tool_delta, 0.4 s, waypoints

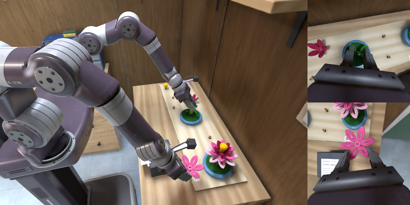R 72 568 319, 44 87 20, 40 0 -91, 57. L 176 593 685, 54 83 -14, -25 0 -97, 31. Base. Camera 699, -3 63 77, 100 5 0

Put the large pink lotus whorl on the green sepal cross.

R500500500500500500494 L472468461501499497500 B500500500
